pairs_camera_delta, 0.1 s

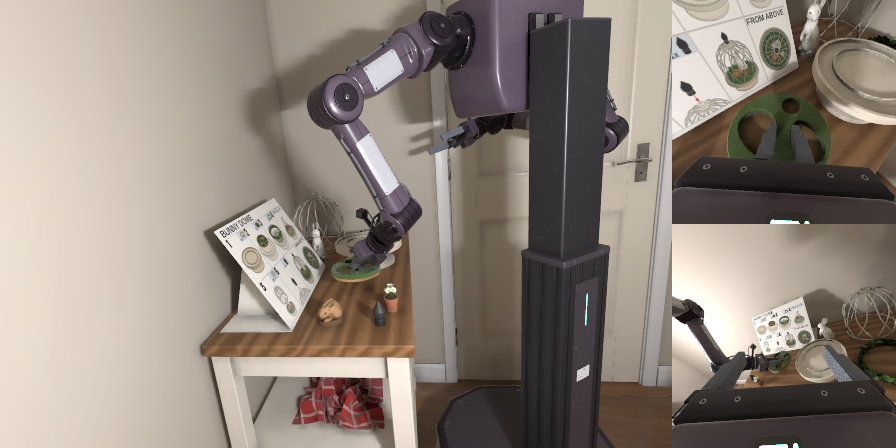R 339 -265 1192, -91 39 -14, -7 18 98, 110. L 63 117 1046, -36 54 76, 81 -23 55, 20. Base. Camera 448, -12 -96 -24

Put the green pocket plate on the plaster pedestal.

R: position x=+0 y=+0 z=+0 | L: position x=-8 y=-33 z=+12 rotation rx=+1.5 ry=+8.7 rz=+1.9 grip=-20 | base forward=+0 left=+0 turn_left=+0.0
